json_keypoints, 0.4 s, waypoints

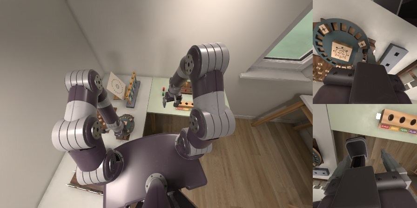R 357 -208 1008, 0 0 -100, 0 -100 0, 94. L 269 167 882, 0 0 -100, -99 13 0, 16. Base. Camera 7 -16 1646, 50 -12 -86, -23 -97 0
{"right": {"points": [357.6, -208.6, 1128.4, 357.3, -151.5, 1008.4, 357.3, -265.5, 1008.4]}, "left": {"points": [269.0, 166.8, 1001.7, 251.3, 169.0, 881.7, 287.0, 164.4, 881.7]}, "base": [0.0, 0.0, 0.000]}

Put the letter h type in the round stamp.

{"right": {"points": [357.7, -207.5, 1128.6, 357.6, -150.5, 1008.6, 357.6, -264.5, 1008.6]}, "left": {"points": [269.0, 167.1, 999.4, 244.0, 169.7, 879.4, 294.6, 163.6, 879.5]}, "base": [0.0, 0.2, -0.001]}
